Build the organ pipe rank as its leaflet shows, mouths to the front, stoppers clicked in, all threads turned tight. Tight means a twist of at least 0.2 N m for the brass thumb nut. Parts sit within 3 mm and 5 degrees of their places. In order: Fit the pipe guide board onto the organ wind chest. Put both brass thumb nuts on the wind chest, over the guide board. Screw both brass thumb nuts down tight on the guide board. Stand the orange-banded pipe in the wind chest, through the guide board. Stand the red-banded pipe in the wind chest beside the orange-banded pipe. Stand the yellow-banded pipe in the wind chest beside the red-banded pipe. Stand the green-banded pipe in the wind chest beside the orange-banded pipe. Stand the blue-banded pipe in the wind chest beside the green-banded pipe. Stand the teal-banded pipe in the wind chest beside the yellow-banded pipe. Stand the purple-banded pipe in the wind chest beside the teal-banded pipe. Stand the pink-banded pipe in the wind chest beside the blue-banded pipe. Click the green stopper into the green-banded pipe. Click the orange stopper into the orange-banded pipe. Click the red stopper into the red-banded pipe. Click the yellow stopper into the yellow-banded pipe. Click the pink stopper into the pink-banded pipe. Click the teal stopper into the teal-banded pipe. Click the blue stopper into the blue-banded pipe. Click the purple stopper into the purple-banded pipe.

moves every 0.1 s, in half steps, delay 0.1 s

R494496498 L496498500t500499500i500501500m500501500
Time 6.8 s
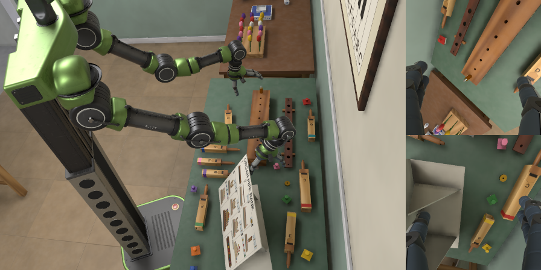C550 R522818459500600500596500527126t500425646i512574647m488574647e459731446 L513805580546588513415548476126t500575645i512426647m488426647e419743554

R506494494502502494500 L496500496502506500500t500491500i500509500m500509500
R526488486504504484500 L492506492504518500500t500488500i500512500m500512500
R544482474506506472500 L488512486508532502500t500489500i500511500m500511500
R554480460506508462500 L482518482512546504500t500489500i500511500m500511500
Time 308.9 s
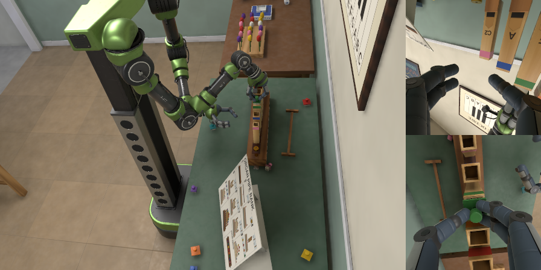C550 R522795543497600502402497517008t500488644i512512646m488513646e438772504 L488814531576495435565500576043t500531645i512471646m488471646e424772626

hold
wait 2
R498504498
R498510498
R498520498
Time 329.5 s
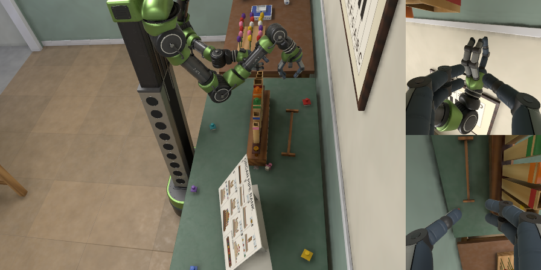C550 R562779560497600500401497516034t500474645i512525646m488525647e476768537 L533772579576495436565500576026t500522646i512479647m488480646e427765670

hold
hold
hold
L513508504509498505500
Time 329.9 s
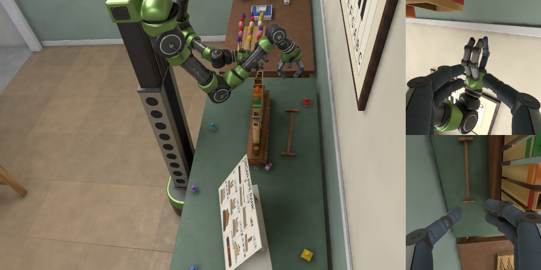C550 R561779560497600500401497516034t500474645i512525646m488525647e476768537 L532772579576495436565500576026t500522646i512479647m488480646e427765670

L528518510520496509500
L545530515531494515500
L555538517537494518500
L566546520544494521500
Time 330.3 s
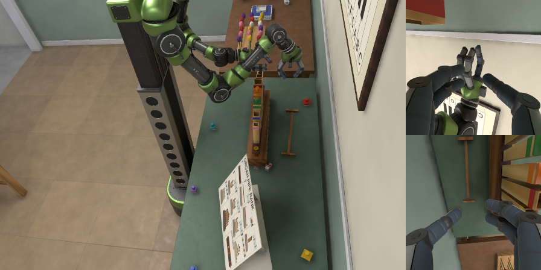C550 R561779560497600500401497516034t500474645i512525646m488525647e476768537 L538776581578507437563494577026t500522646i512479647m488480646e425765666

L575554522548496523500
L579562524553500524500
L581568523555504526500
L580578521555506528500
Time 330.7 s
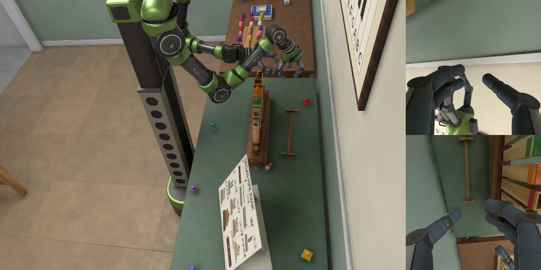C550 R561779560497600500401497516034t500474645i512525646m488525647e476768537 L550786584576533444563481575026t500522646i512479647m488480646e426770654

L582588521555510528500
L582600519553512530500
L580606517551516530500
L580608517548518533500
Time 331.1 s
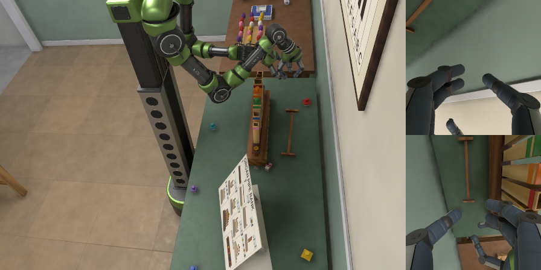C550 R561779560497600500401497516034t500474645i512525646m488525647e476768537 L565802588565561455572471563026t500522646i512479647m488480646e436775642

L578608518546520533500
L578608520546524535500
L578610522547526537500
L577608524545530537500
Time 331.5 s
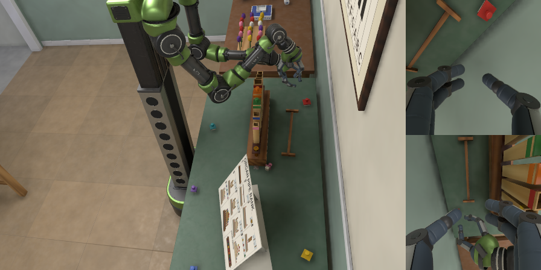C550 R561779560497600500401497516034t500474645i512525646m488525647e476768537 L578822591546582467584471546026t500522646i512479647m488480646e454777633

L575608526545532537500
L568602530543534538500
L560594531538534536500
L546578531534532533500
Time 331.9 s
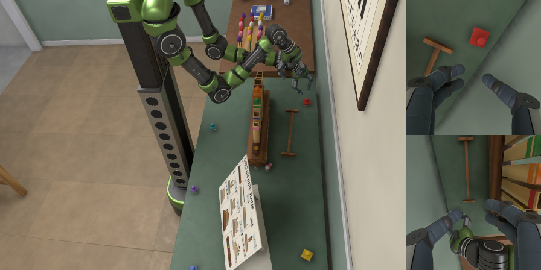C550 R561779560497600500401497516034t500474645i512525646m488525647e476768537 L590841596521596484596483523026t500522646i512479647m488480646e477775626

L533566529527528528500
L522550525522524523500
L513536518517518516500
L506520511509512509500
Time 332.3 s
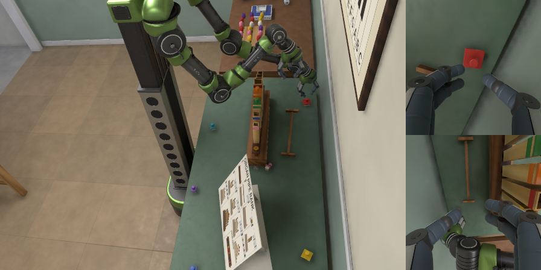C550 R561779560497600500401497516034t500474645i512525646m488525647e476768537 L596853602502600498600498504026t500522646i512479647m488480646e499766621

hold
hold
hold
hold
hold
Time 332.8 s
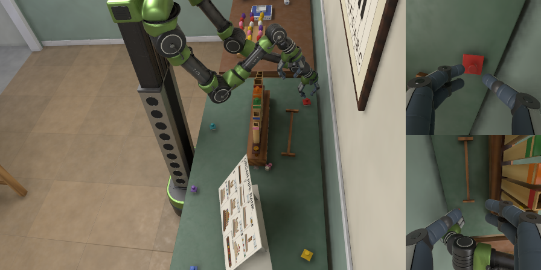C550 R561779560497600500401497516034t500474645i512525646m488525647e476768537 L597854602500600500600500501026t500522646i512479647m488480646e501765621

hold
L498496500
L498494500
hold
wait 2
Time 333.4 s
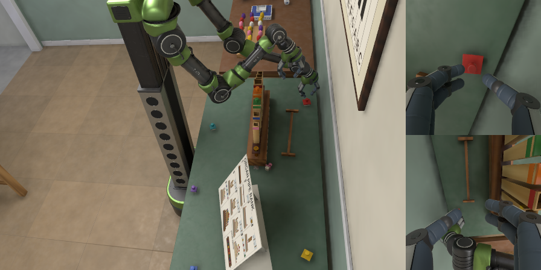C550 R561779560497600500401497516034t500474645i512525646m488525647e476768537 L597854602500600500600500501026t500522646i512479647m488480646e501765621

R493504479500506502500 L498516498
R489510455500514502500 L498534498
R484520428501520504500 L497544496
R481524408501524506500 L499542496
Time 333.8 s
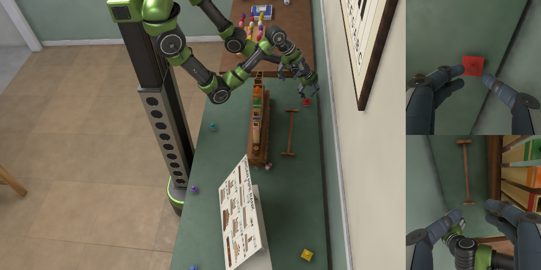C550 R560781554496600500402496522034t500474645i512525646m488525647e474769535 L597859602500600500600500501026t500522646i512479647m488480646e504763620

R476530388501528506500 L497534496
R473532373499530508500 L498528498500502500500t500495500i500505500m500503501
R470536365499532508500 L498518500m500504501
R470536363499532508500 L496512501t500495500i500506500m500505500
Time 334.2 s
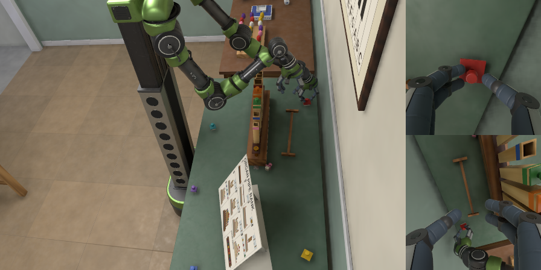C550 R557785537493600502407492536034t500474645i512525646m488525647e471771530 L597864602500600500600500501022t500520646i512481647m488480647e508760619

R470536365499532506500 L496506501t500495500i500506500m500506500
R472536367499532506500 Lt500498499i500502499m500502499
R474534375499530506500 Lt500494498i500504498m500505498
R476532386499528508500 Lt500491496i500507497m500507497
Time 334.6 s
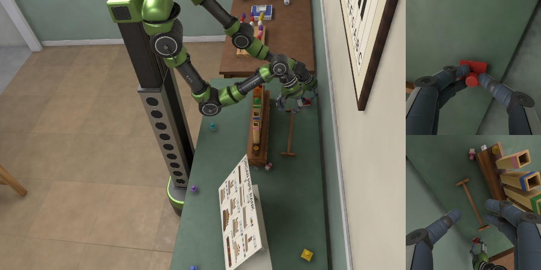C550 R552792514489599504416489552034t500474645i512525646m488525647e466773523 L597865602500600500600500501012t500515645i512486647m488486646e512757618

R479524406499524506500 Lt500494498i500505499m500504499
R484520426499522504500 Lt500495498i500505499m500504499
R488510453498514502500 L498490502m500505499
L498484502t500494498i500505498
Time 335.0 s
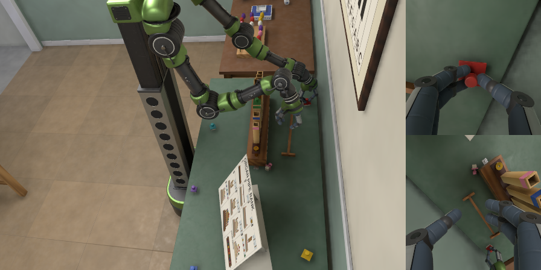C550 R549796499486599506424486564034t500474645i512525646m488525647e465773519 L597866602500600500600500501009t500513644i512487646m488487646e512757618

L498472502
L494462499
L480444489503500504500
L466428475505500505500
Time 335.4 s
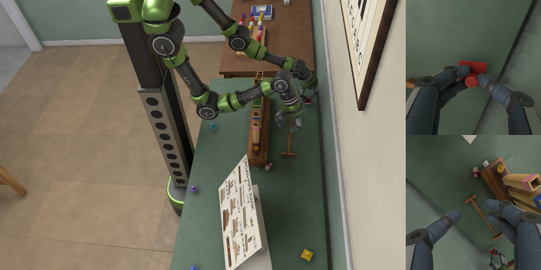C550 R548796497486599506426485565034t500474645i512525646m488525647e465773518 L597861602500600500600500501009t500513644i512487646m488488646e507761619

L450410464505502505500
L438400457505502505500t500493498i500506498m500505498
L430392457503504506500i500507498m500506498
L426386457503504506500t500491496i500507497m500507497
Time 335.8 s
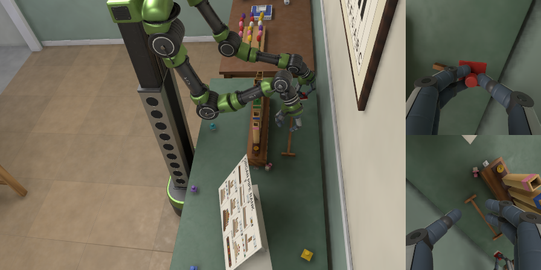C550 R548796497486599505426485565034t500474645i512525646m488525647e465773518 L587844595497600503600503500008t500513645i512487646m488488646e490770620

L424384458t500491496
L424382458501504504500i500508497
L423384460501504504500
L423384460501506504500
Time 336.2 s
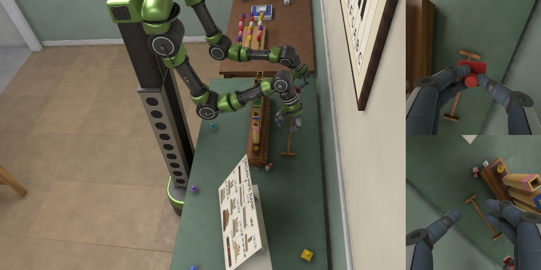C550 R548796497486599505426485565034t500474645i512525646m488525647e465773518 L576827589496600503600504498008t500513644i512488646m488488646e482773621

L421384462500506502500
L419384463498506502500
L417386465498504500500
L419384464498504500500
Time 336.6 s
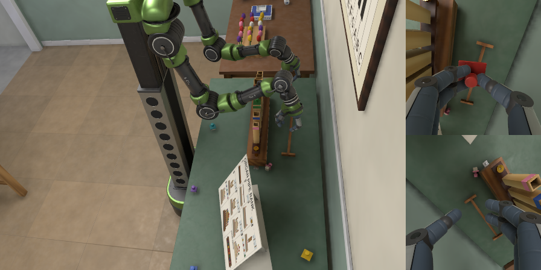C550 R548796497486599505426485565034t500474645i512525646m488525647e465773518 L563807582496600503600505494008t500513644i512488646m488488646e475774621

L422384466496506501500
L422384466496506501500
L415390465496506501500
L407400464496508499500
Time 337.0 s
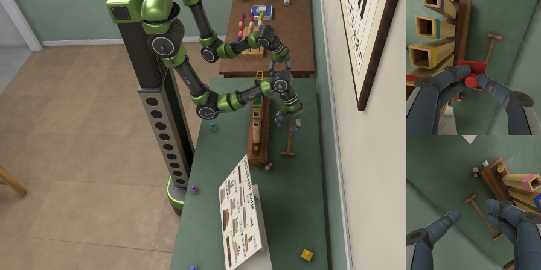C550 R548796497486599505426485565034t500474645i512525646m488525647e465773518 L548786576497600501599503490008t500513644i512488646m488488646e472775620

L400428468498508498500
L398458470498508498500
L409488476500508500500
L424504482500506500500
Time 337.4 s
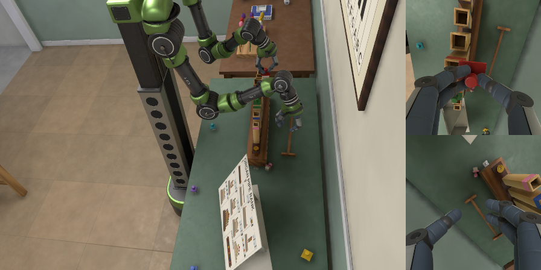C550 R548796497486599506426485565034t500474645i512525646m488525647e465773518 L532777571499600500599501486008t500513644i512488646m488488646e467776620

L452510492500504500500
hold
L494502499
hold
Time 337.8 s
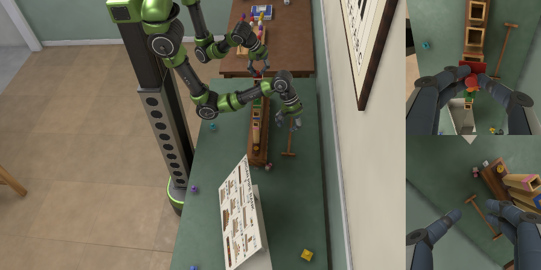C550 R548796497486599505426486565034t500474645i512525646m488525647e465773518 L526778569499600500599501484008t500513644i512488646m488488646e464776622

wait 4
R498498502 L496500503
hold
hold
hold
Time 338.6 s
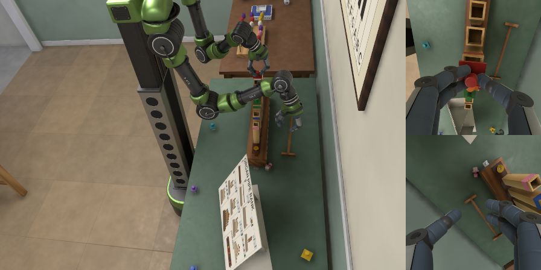C550 R549796497486599505426486565034t500474645i512525646m488525647e465773518 L526778569498600500599501484008t500513644i512488646m488488646e464776622

L498510502501498496500
L496522503501496494500
L496526503
R496498503 L496522501
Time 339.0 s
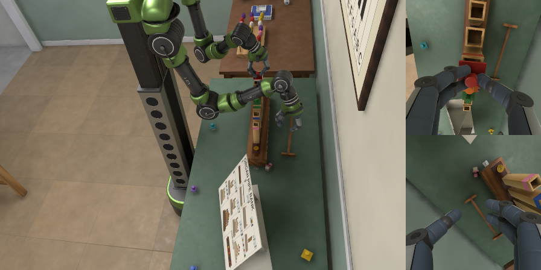C550 R549796497486599506426485565034t500474645i512525646m488525647e465773518 L526780569501600500599500485008t500513644i512488646m488488646e463776623

L498516500
L498514500
L498512502
L498510502t500492497m500508497
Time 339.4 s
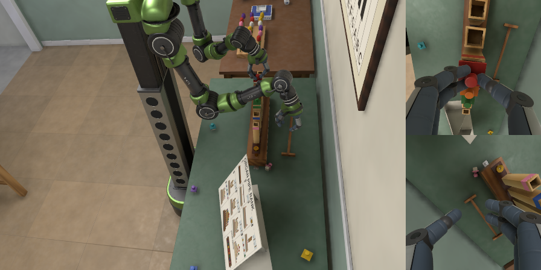C550 R548796497486599505426486565034t500474645i512525646m488525647e465773518 L526783569501600500599499486008t500513644i512488646m488488646e461777625

hold
L498504500
Lt500494498i500507498m500507498
L498500500t500495499i500505498m500505498
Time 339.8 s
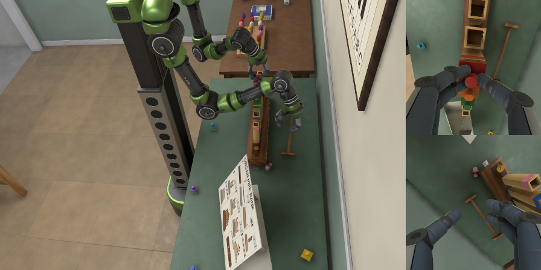C550 R548796497486599505426486565034t500474645i512525646m488525647e465773518 L526785569501600500599499486008t500513644i512488646m488488646e460777626

hold
hold
L498504502
L498510502
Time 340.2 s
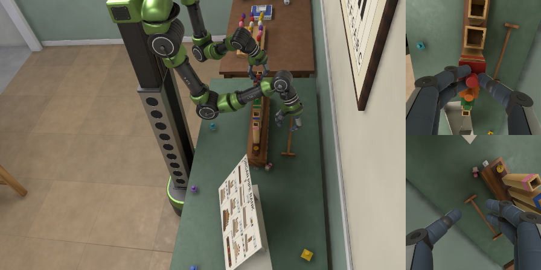C550 R548796497486599505426485565034t500474645i512525646m488525647e465773518 L526785569501600500599499486008t500514645i512488646m488488646e460777626

L498520502
L498526500
L498528500
L496530503
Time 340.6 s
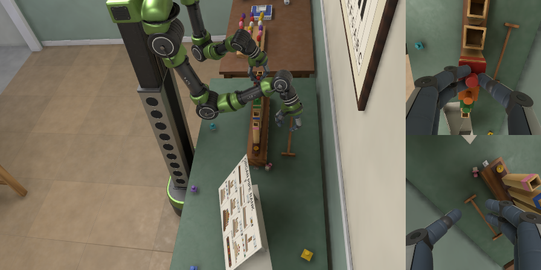C550 R548796497486599505426486565034t500474645i512525646m488525647e465773518 L526787569502600500599498486008t500513645i512488646m488488645e460777627

L496530503t500492497i500506499
L497528505t500494498i500505499m500504499
L497520505t500498500i500502500m500501500
L497510505t500501500i500499500m500499500
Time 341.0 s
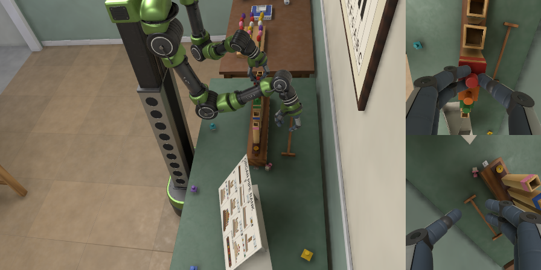C550 R548796497486599505426486565034t500474645i512525646m488525647e465773518 L526787569503600500599497486008t500514644i512488645m488488645e459777627

L498504502t500502500i500497500m500497500
L498498502t500504501i500496501m500496501
L496496503t500505501i500495501m500495501
L494492503t500513501i500488501m500488501
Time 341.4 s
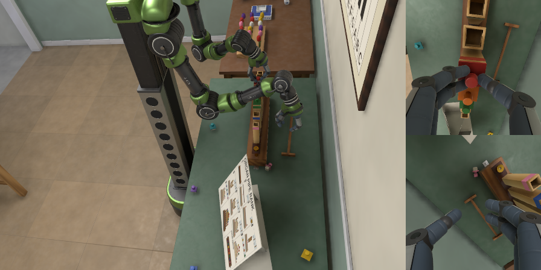C550 R549796497486599505426485565034t500474645i512525646m488525647e465773518 L526787569501600500599499486014t500516644i512485645m488485645e460777627

L494484503t500514501i500488501m500487501
L496470501t500508501i500493501m500492501
L498454500
L498444500t500499500
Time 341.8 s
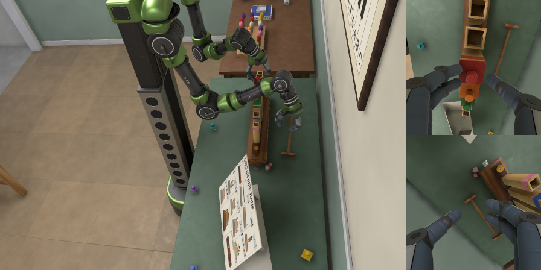C550 R548796497486599505426486565034t500474645i512525646m488525647e465773518 L525783569501600500599499486036t500527646i512475646m488475646e461777625

L500454500
hold
hold
L496498503
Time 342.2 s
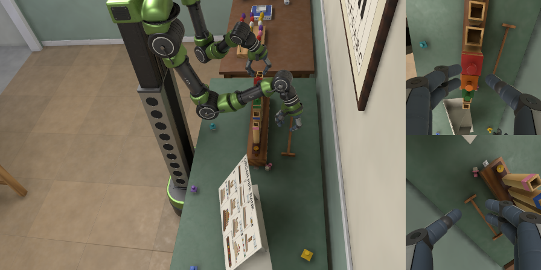C550 R548796497486599506426485565034t500474645i512525646m488525647e465773518 L526777569501600500599499486035t500527645i512475647m488475647e464776622

hold
hold
L498488502
L498478502
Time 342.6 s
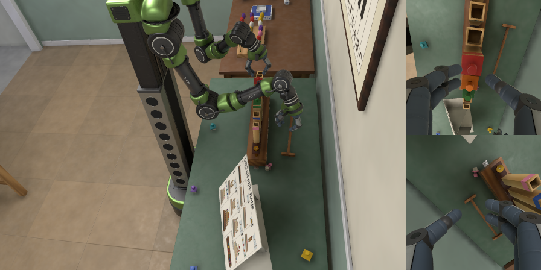C550 R548796497486599505426486565034t500474645i512525646m488525647e465773518 L526777569501600500599499486035t500527645i512475647m488475647e464776622

L498478500
hold
hold
hold
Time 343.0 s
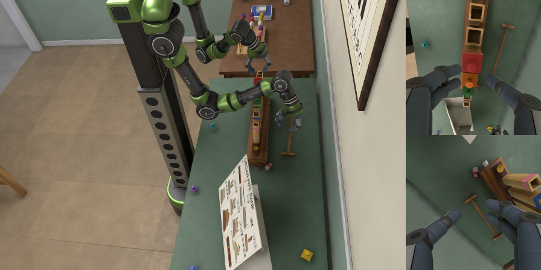C550 R548796497486599506426485565034t500474645i512525646m488525647e465773518 L526774569501600500599499486035t500527645i512475647m488475647e465776620

hold
B500495500
B500487500
B500476500
B500466500
